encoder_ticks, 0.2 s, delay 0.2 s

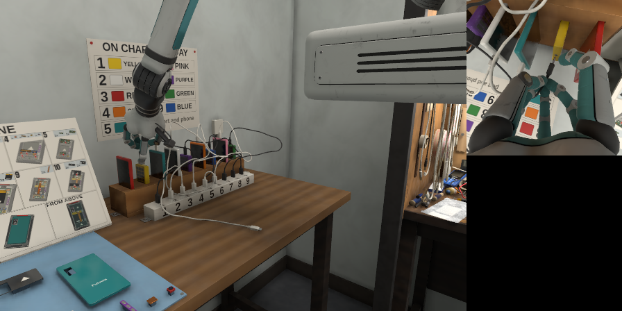R joints -15 54 96 -108 24 76, 753 84 181, 65 -23 -73, 63 69 34, 0, tips 0 -5 143, 48 -15 147, 6 6 143, -5 9 144, -10 -1 146. Torso joints 851. Base. Camera -31 560 354, 65 -72 -23, -74 -67 -1
1880,2661,3137,821,2320,2911,0,0,-5,143,48,-15,147,6,6,143,-5,9,144,-10,-1,146,851,0,0,2048

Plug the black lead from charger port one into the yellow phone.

1879,2667,3137,808,2322,2925,0,0,9,134,48,-16,147,-2,-4,135,2,-2,135,4,2,138,851,0,0,2048
